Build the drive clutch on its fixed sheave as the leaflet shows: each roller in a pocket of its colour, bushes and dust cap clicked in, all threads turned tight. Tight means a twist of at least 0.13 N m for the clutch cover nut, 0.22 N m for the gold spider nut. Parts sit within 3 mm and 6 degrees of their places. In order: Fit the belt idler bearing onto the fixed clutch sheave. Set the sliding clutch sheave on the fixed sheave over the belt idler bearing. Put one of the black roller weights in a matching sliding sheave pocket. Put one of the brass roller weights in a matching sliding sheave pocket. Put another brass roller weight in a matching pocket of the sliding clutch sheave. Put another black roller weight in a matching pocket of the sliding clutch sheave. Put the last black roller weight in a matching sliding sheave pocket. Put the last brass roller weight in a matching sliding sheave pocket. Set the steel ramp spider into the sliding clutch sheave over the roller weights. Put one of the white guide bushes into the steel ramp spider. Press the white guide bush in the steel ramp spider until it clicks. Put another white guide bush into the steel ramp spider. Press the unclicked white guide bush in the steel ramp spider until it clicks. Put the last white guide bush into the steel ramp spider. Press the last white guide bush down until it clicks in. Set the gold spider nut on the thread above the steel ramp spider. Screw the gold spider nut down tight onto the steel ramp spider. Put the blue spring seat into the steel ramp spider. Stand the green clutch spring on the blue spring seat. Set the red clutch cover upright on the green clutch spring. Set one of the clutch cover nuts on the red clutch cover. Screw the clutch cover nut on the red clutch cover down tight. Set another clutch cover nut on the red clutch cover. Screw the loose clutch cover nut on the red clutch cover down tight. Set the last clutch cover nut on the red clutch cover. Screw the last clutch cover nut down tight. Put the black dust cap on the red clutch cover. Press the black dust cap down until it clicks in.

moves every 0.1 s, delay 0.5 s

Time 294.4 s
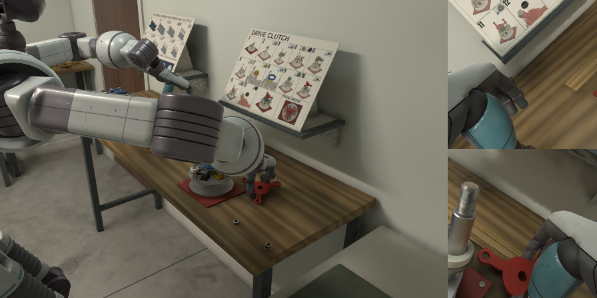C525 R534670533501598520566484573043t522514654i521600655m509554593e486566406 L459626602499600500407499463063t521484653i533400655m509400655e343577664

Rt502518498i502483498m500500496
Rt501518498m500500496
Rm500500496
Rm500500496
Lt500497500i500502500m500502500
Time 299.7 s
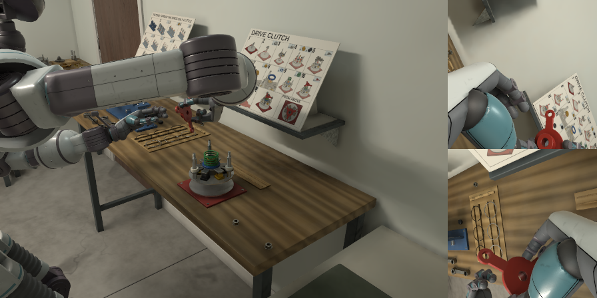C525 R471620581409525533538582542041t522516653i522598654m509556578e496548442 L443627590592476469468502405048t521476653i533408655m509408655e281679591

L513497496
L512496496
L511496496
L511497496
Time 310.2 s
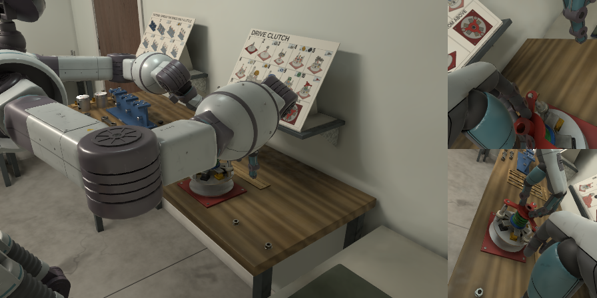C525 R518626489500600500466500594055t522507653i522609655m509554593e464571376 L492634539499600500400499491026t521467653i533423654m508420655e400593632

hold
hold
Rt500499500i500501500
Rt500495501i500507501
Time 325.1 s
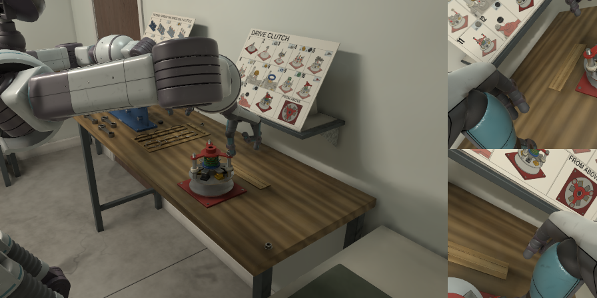C525 R518636537501600500589499545045t518514653i521604655m509554593e487544415 L459626602500600500400500491043t522474653i533410655m509410655e338587664

R501500513
R506500511t506506500
R510500508t503507500
R511500504t499507500
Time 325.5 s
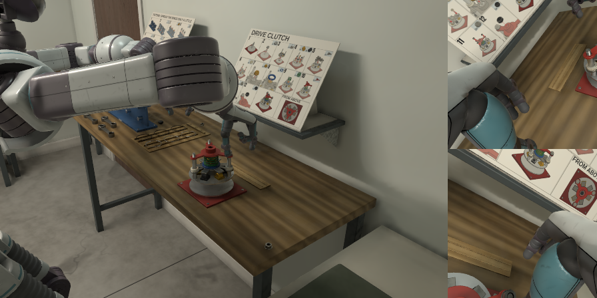C525 R515636538501600499589500545051t518508653i521604655m509554593e487543417 L459626601500600500400500491043t522474653i533410655m509410655e338587664

R511500499t497505500
R510500496t495504500
R508500493t494502500
R506500490t492501500
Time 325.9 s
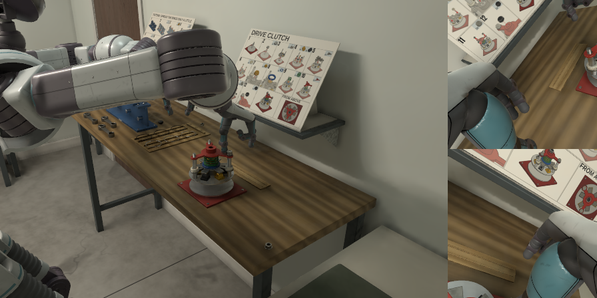C525 R516636543501600499589500545049t527510653i521604655m509554593e489542421 L459626602500600500400500491043t522474653i533410655m509410655e338587664

R503501488t491499500
R499501488t493496499
R494500490t495494499
R491499493t498493499
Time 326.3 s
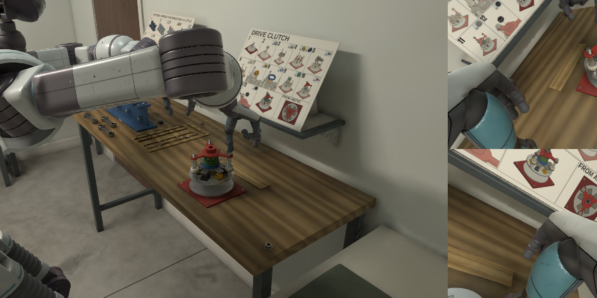C525 R520636542501600499590500544043t527516653i521604655m509554593e489542421 L459626602500600500400500491043t522474653i533410655m509410655e338587664

R489500497t500493500e499505496
R490500501t502495500
R491500504
R492500507t505498501
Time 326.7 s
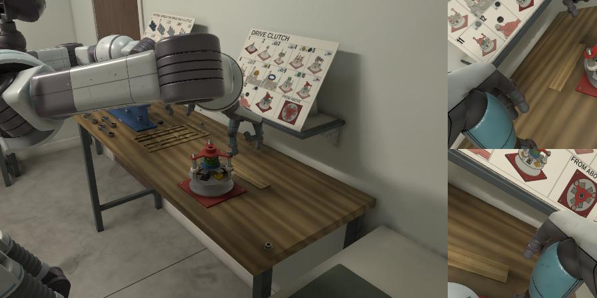C525 R520636537501600499590500544043t518516653i521604655m509554593e487543416 L459626602500600500400500491043t522474653i533410655m509410655e338588664

R494500509t505501501
R497501511t506503501
R502501511t506505501
R506500510t505507501
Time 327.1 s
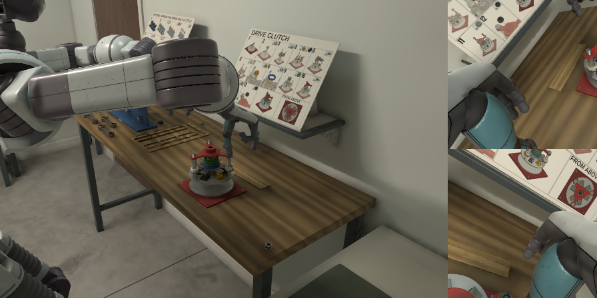C525 R516636537501600499589499545050t517509652i521604655m509554593e487544415 L459626602500600500400500491043t522474653i533410655m509410655e338587664

R509500508t503509501
R511500505t501510500
R513500500t499510500
R512500496t497508500
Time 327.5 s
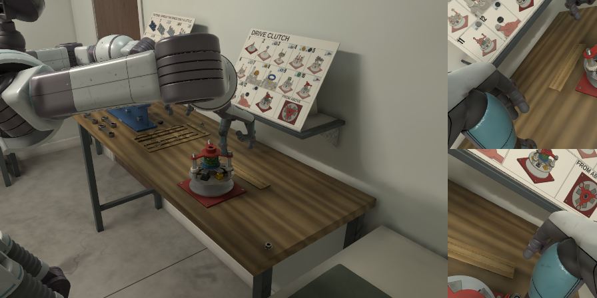C525 R515636541501600499589500545054t521505653i521604655m509554593e488543419 L459626602500600500400500491043t522474653i533410655m509410655e338587664

R510500492t495505500
R507500490t493502499
R503500489t492499499
R499500489t495497499
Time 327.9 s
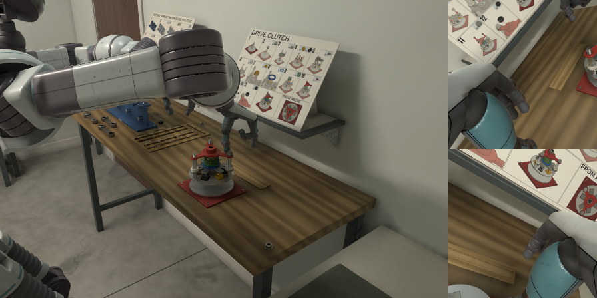C525 R519636543501600499590500545045t527514654i521604655m509554593e489542422 L459626602500600500400500491043t522474653i533410655m509410655e338587664

R495500491t497495500
R492500493t498493500
R490500497t501493501
R490500500t502494500
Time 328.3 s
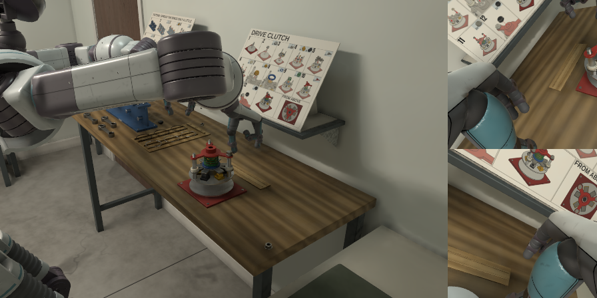C525 R521636539501600499590500544040t521519653i521604655m509554593e488543418 L459626602500600500400500491043t522474653i533410655m509410655e338587664

R490500504t504494501
R491500507t505495500
R494500510t507497501
R497499512t507500500
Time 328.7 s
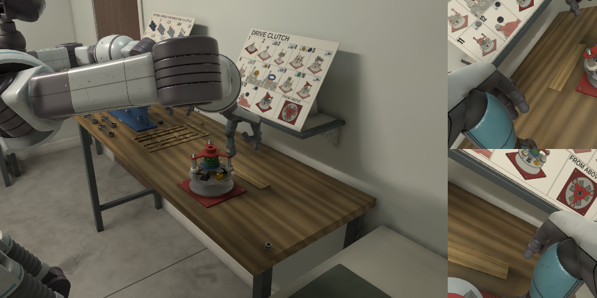C525 R518636537501600499589499545044t517515653i521604655m509554593e487544415 L459626602500600500400500491043t522474653i533410655m509410655e338587664

R501499512t507503500
R506500511t505505500
R509501508t503508500e503500507
R510501505t500507501e503504504
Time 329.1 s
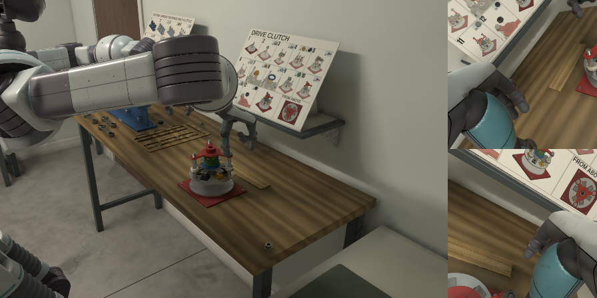C525 R515636539501600499589500545053t519506653i521604655m509554593e487543417 L459626602500600500400500491043t522474653i533410655m509410655e338587664

R508500501t498507500e501502501
Rt496506500e500500501
Rt495503500
hold
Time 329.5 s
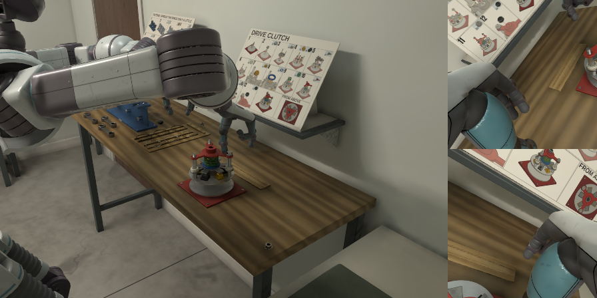C525 R516636543501600499589500545051t526508653i521604655m509554593e489542421 L459626602500600500400500491043t522474653i533410655m509410655e338588664

Rt494499500
R504500498t494498500
R508500495t494497500
R509500492t494496500
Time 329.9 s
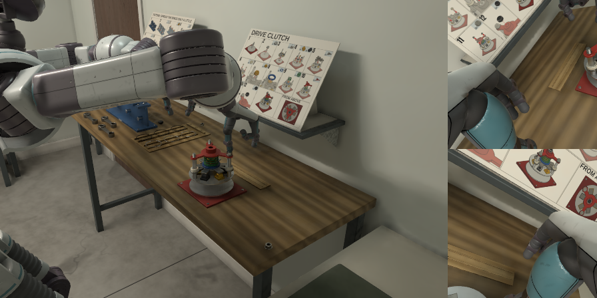C525 R518636543501600499590500544043t526516653i521604655m509554593e489542422 L459626602500600500400500491043t522474653i533410655m509410655e338587664

R506500489t494495499
R502500489t496494499
R498500489t497493499
R494500491t498491500
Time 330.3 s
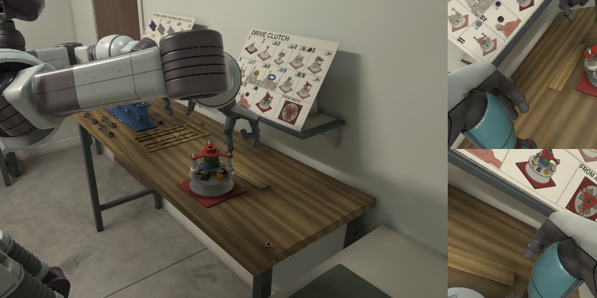C525 R520636542501600499590500544043t524516654i521604655m509554593e489542421 L459626602500600500400500491043t522474653i533410655m509410655e337587664

R491500492t500489500
R489499496
R488500499t504492500
R490499504t505496500
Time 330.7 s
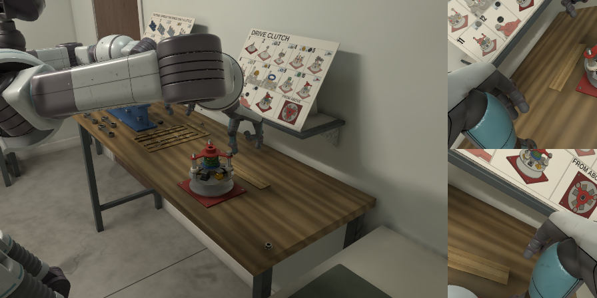C525 R521636539501600499590500544042t520517653i521604655m509554593e488543417 L459626602500600500400500491043t522474653i533410655m509410655e338587664

R492500507t505499501
R495500509t504502501
R498501510t503504501
R502500510t501505500
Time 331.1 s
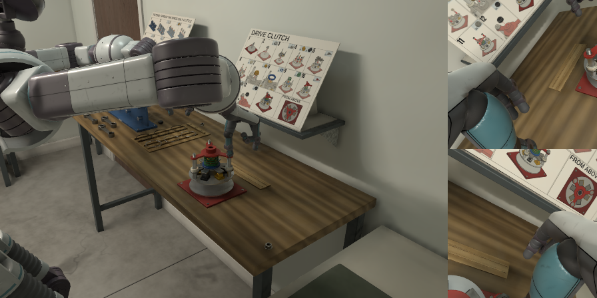C525 R517636537501600499589499545052t519507653i521604655m509554593e487544415 L459626602500600500400500491043t522474653i533410655m509410655e338587664

R505500509t501507500
R508500507t499508500
R511500504t498508500
R512500500t497508500
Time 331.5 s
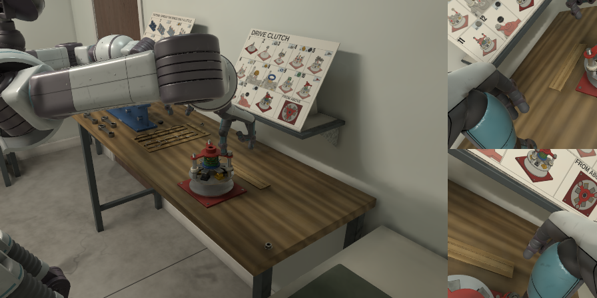C525 R515636540501600499589500545055t523504653i521604655m509554593e488543418 L459626602500600500400500491043t522474653i533410655m509410655e338587664

R511500496t496508500
R509501492
R507500489t494502500
R503500488t493499500
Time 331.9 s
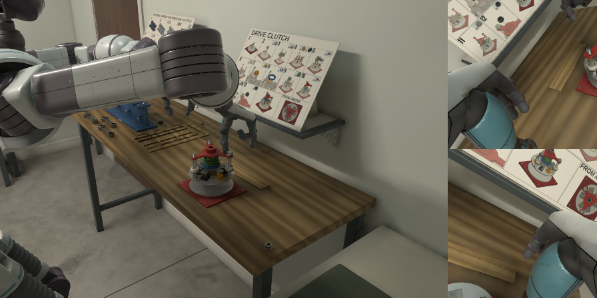C525 R517636543501600499590500544051t526508653i521604655m509554593e489542422 L459626602500600500400500491043t522474653i533410655m509410655e338587664

R499500489t496496500
R495500491t498495500
R492500493t499493500
R489500496t500491500e498504493
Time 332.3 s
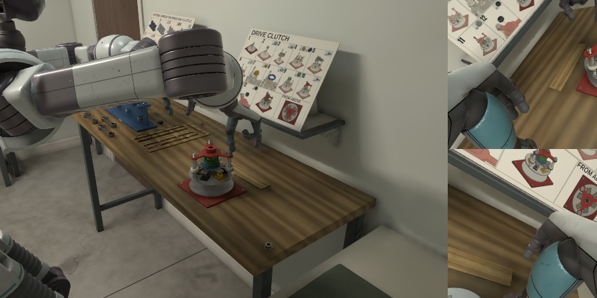C525 R521636541501600499590500544041t524518653i521604655m509554593e488542420 L459626602500600500400500491043t522474653i533410655m509410655e337587664

R488500499t502490500e500505498
R489500503t504490500e501500501
R491498508t506493500e502495506
R493502510t507496500e504497511
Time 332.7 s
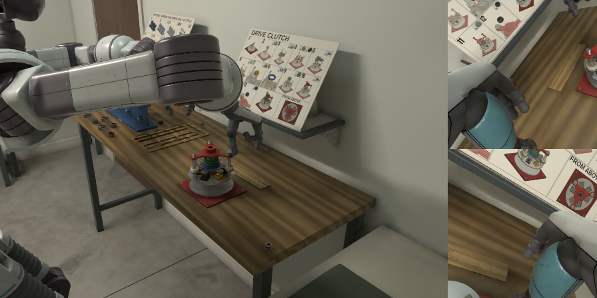C525 R519636537501600500589499545041t518518653i521604655m509554593e487543416 L459626602500600500400500491043t522474653i533410655m509410655e338587664

R497501512t506500500
R502500511t503503500
R505500509t502505500
R508500506t500506501
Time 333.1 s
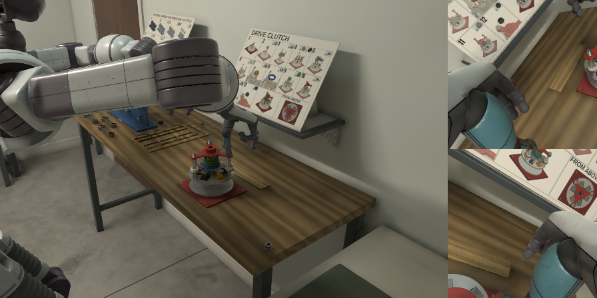C525 R515636538501600499589500545053t520506653i521604655m509554593e487544416 L459626601500600500400500491043t522474653i533410655m509410655e338587664

R510500503t499507501
R511500500t498508501
R511501496t496506500
R509501493t495504500
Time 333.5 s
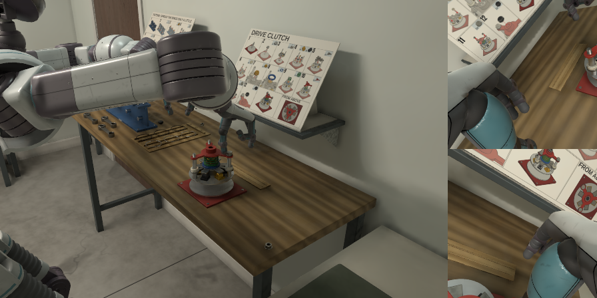C525 R515636542501600499589500545054t525505653i521604655m509554593e489542420 L459626602500600500400500491043t522474653i533410655m509410655e338587664

R507501490t494502499
R503500488t493500499
R499500488t495497499
R494500490t496494500
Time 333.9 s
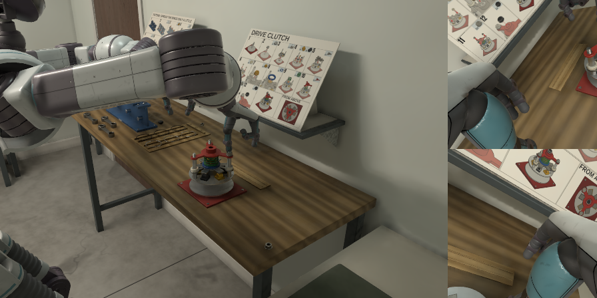C525 R519636543500600499590500544046t527513654i521604655m509554593e489542421 L459626602500600500400500491043t522474653i533410655m509410655e338587664

R491500493t498493500
R489500496t500492501
R489500499t502491501
R489500503t504492501
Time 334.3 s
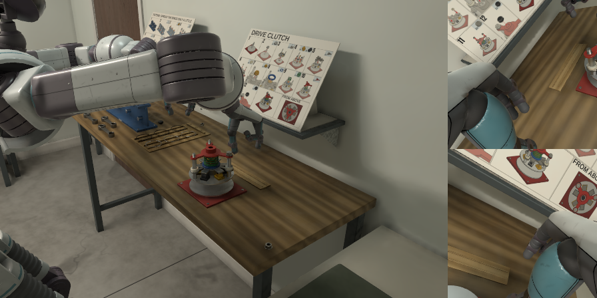C525 R521636539501600500590500544041t521518653i521604655m509554593e488543417 L459626602500600500400500491043t522474653i533410655m509410655e338587664

R490500507t505494500
R493500511t506497500
R498500512t505501500
R502500511t504503500
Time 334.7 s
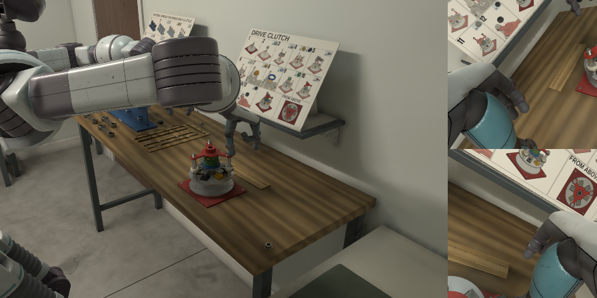C525 R518636536501600499589499545046t517513653i521604655m509554593e487544415 L459626602500600500400500491043t522474653i533410655m509410655e338588664

R505501509t503505500
R508501506t501506500
R510501503t500507500
R511501500t498507500
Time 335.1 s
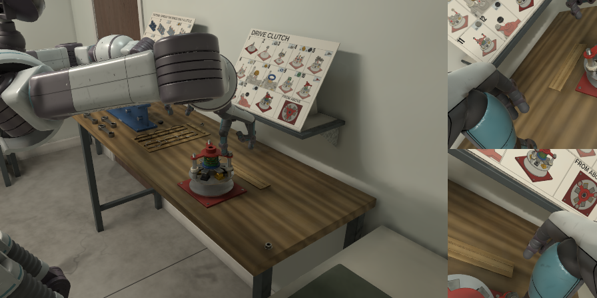C525 R515636540501600499589500545054t523505653i521604655m509554593e488542418 L459626602500600500400500491043t522474653i533410655m509410655e338587664

R510501496t497505500e500506496
R509501492t495504500
R507501489t494502500
R503502488t493500500
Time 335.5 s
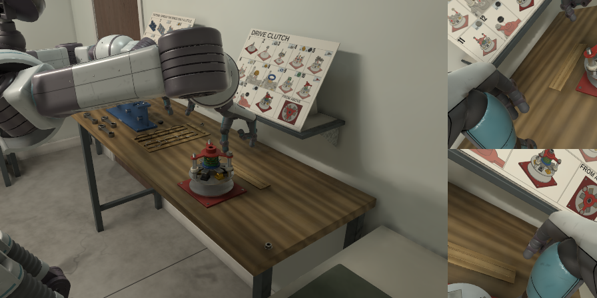C525 R517636543501600499590500545050t527509653i521604655m509554593e489541422 L459626602500600500400500491043t522474653i533410655m509410655e338587664

R499501489t494497500
R495500490t496494500
R491499492t498493500
R489499496t500491500
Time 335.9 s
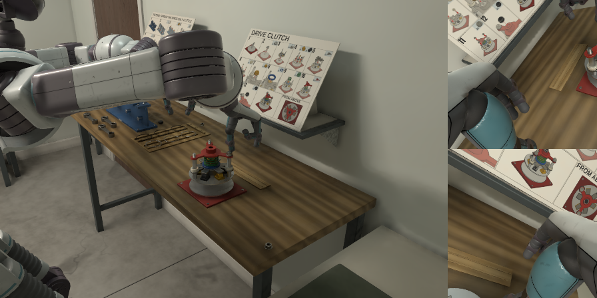C525 R521636541501600499590500544042t525517653i521604655m509554593e488543420 L459626602500600500400500491043t522474653i533410655m509410655e337587664

R488500500t502491500
R489500503t504491500
R489500506t506493500
R488500508t507496500
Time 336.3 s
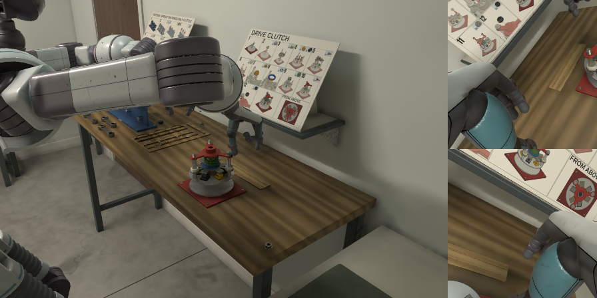C525 R520636537501600500590499544042t519518653i521604655m509554593e487544415 L459626602500600500400500491043t522474653i533410655m509410655e338587664

R487500507
R485500500t501503501
R483500493t498504501
R488500492t498504500
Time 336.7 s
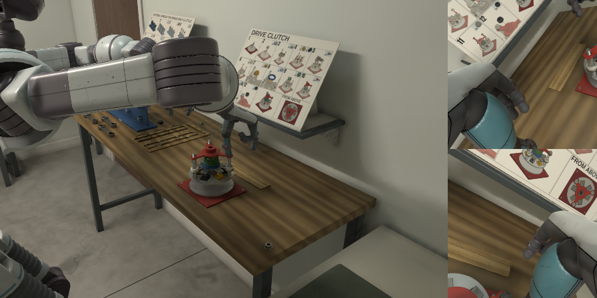C525 R516636537501600499589500545052t519507653i521604655m509554593e487544416 L459626602500600500400500491043t522474653i533410655m509410655e338587664

Rt498503500
hold
hold
hold
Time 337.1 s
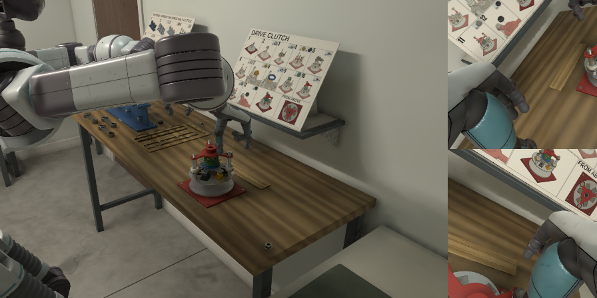C525 R510636538501600499589499545050t523509653i521604655m509554593e487543416 L459626602500600500400500491043t522474653i533410655m509410655e337587664

hold
R509500500
R517500502501500501500
R516501508
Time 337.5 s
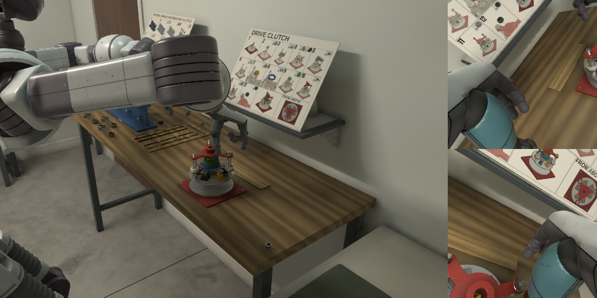C525 R508636537501600499589500545047t521512653i521604655m509554593e487543415 L459626602500600500400500491043t522474653i533410655m509410655e337587664

R511501513
R508500514e505498514
R510499511e504501511
R511500507t501507500
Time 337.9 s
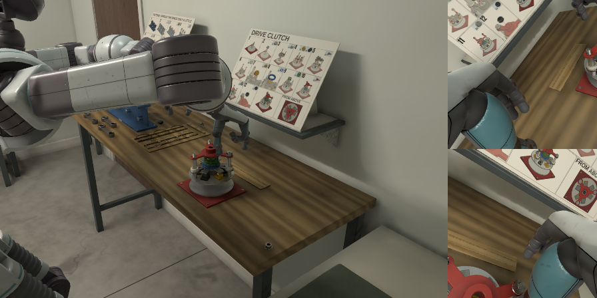C525 R513636538500600500590500545047t521512653i521604655m509554593e487543416 L459626602500600500400500491043t522474653i533410655m509410655e337587664

R513499503t500508500
R512501499t499509500
R511501496t498508500
R509501492t496505500
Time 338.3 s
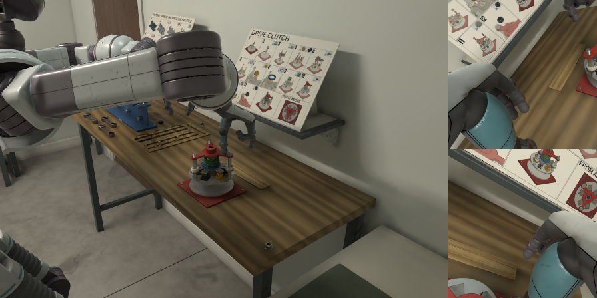C525 R515636543499600500589501545053t522506653i521604655m509554593e489542420 L459626602500600500400500491043t522474653i533410655m509410655e338588664

R507500490t494503500
R502500489t497499500
R498500490t500496500
R495500491
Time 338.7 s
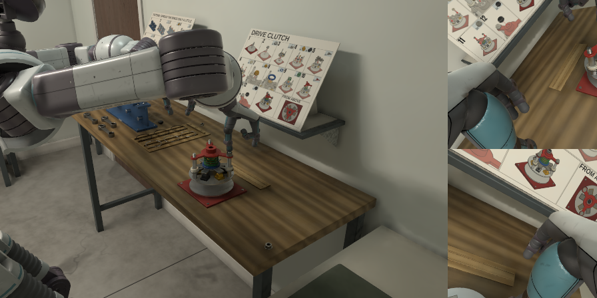C525 R519636543499600500590501544046t526513653i521604655m509554593e489542421 L459626602500600500400500491043t522474653i533410655m509410655e338588664

R492501493t499492500
R489501496t499490500
R488501499t501489500
R488501503t503489500
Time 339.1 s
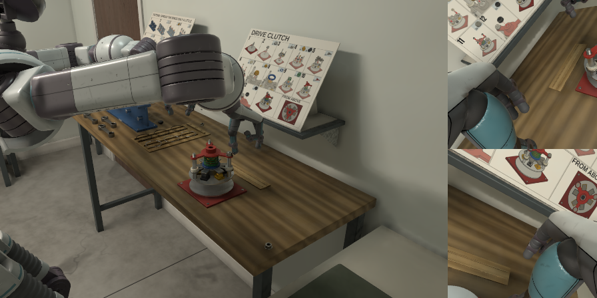C525 R521636539500600500590500545041t522518653i521604655m509554593e488543417 L459626602500600500400500491043t522474653i533410655m509410655e338587664

R489501506t505491500
R488501508t507494500
R487501507
R484500500t503502500
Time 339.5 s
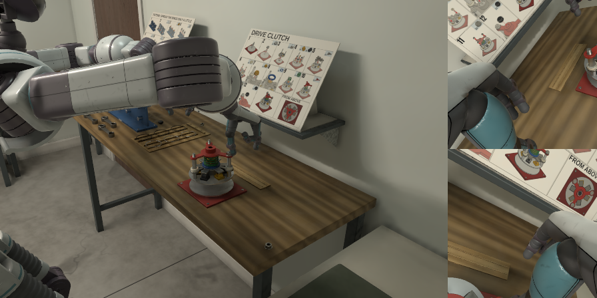C525 R518636537500600500589500545046t517513653i521604655m509554593e487544415 L459626601500600500400500491043t522474653i533410655m509410655e338588664

R483500493t499505500
R489499492t498506500
hold
R500500500
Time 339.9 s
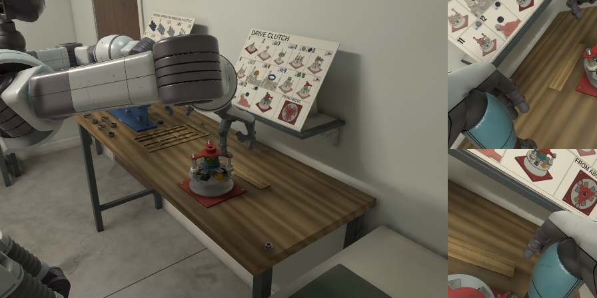C525 R513636539500600500589500545054t523505653i521604655m509554593e487543417 L459626602500600500400500491043t522474653i533410655m509410655e338588664

hold
hold
hold
R499500499500482500500t500502497i500497495
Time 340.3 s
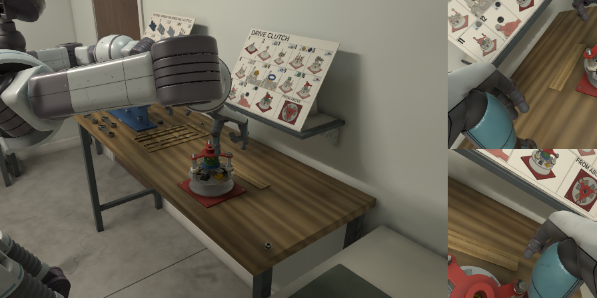C525 R509636537500600500589500545048t522511653i521604655m509554593e487543415 L459626601500600500400500491043t522474653i533410655m509410655e338587664

R499500500499464500500t501507491i501494490e489499478
R500500499500460500500t502510483i502491484e487486482
R500500499501466501500t502509483i503491485e489475495
R500500499501470501500t501508489i502491491
